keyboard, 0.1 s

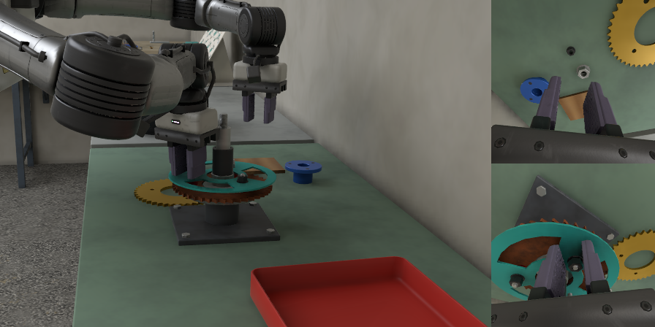R -89 308 1077, 4 100 6, -84 0 54, 23. L 33 257 1288, 0 100 0, -95 0 32, 30. Base. Camera 418, 1 27 96, 100 -3 0

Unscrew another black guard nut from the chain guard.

R> a2 w2 e12
